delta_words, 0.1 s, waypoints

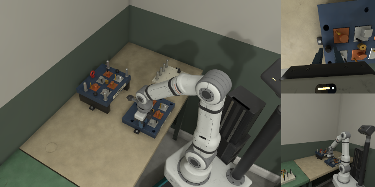R 55 1080 773, 0 100 1, 50 0 87, 32. Base. Camera 1142, 3 74 67, 100 -4 0

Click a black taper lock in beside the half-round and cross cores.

R right 2 up 14 away 2 tipaway 0 B500500500
